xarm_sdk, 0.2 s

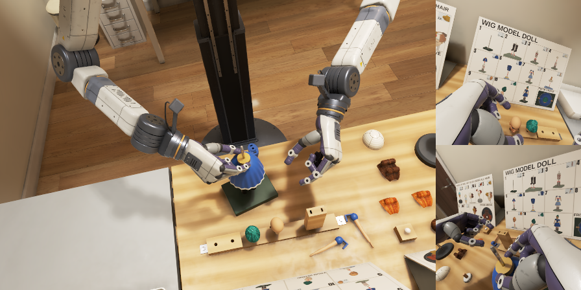R 448 -34 190, -20 81 -55, 97 24 0, 15, tips 15 25 124, 15 66 125, 6 45 63, -10 43 56, -22 42 51. L 505 83 182, 21 -79 -57, -97 -26 0, 29, tips 15 -16 124, 15 -77 126, 7 -43 74, -10 -40 66, -22 -39 59. Base. Camera 855 -56 861, -57 -3 -82, 16 97 -15
right.set_servo_cartesian([447.8, -34.2, 189.8, -179.8, -56.3, 103.5])
right.set_gripper_position(134)
right.move_thumb(15.1, 25.2, 124.3)
right.move_index(15.4, 66.0, 125.4)
right.move_middle(6.4, 44.8, 62.9)
right.move_ring(-10.0, 43.0, 55.9)
right.move_little(-21.7, 41.6, 51.2)
left.set_servo_cartesian([504.6, 82.8, 182.2, 180.0, -55.2, -74.8])
left.set_gripper_position(252)
left.move_thumb(15.1, -16.5, 124.5)
left.move_index(15.4, -76.7, 125.6)
left.move_middle(6.6, -43.3, 73.8)
left.move_ring(-9.8, -40.1, 65.7)
left.move_little(-21.6, -39.4, 59.1)
base.move(0.0, 0.0, 0.0)

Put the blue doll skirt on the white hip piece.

right.set_servo_cartesian([447.8, -35.2, 182.8, -179.9, -56.2, 103.4])
right.set_gripper_position(1)
right.move_thumb(16.0, 36.1, 121.4)
right.move_index(16.7, 55.5, 122.8)
right.move_middle(6.4, 44.8, 62.8)
right.move_ring(-10.2, 43.3, 55.7)
right.move_little(-21.1, 40.7, 51.9)
left.set_servo_cartesian([504.7, 83.0, 182.1, 180.0, -55.2, -74.9])
left.move_thumb(15.0, -16.6, 124.5)
left.move_index(15.4, -77.4, 125.5)
left.move_middle(6.6, -43.2, 73.8)
left.move_ring(-9.9, -40.7, 65.8)
left.move_little(-21.4, -39.4, 59.2)
base.move(0.0, 0.1, 0.0)
